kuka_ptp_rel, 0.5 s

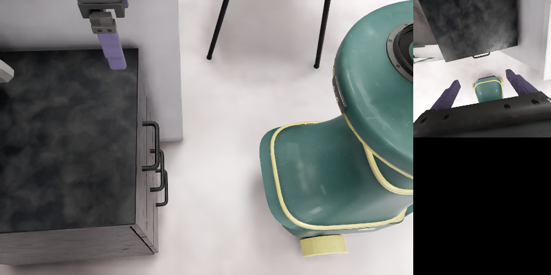R joints -1 28 -6 102 4 50 -7, 537 -33 454, 0 0 -100, 0 -100 0, 102. Torso joints 505. Camera 457 307 803, -8 -43 -90, -100 8 5

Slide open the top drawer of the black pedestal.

PTP_REL {A1 -3.74, A2 0.05, A3 -2.81, A4 11.00, A5 2.47, A6 -17.65, A7 10.75}
GRIP(31.9)
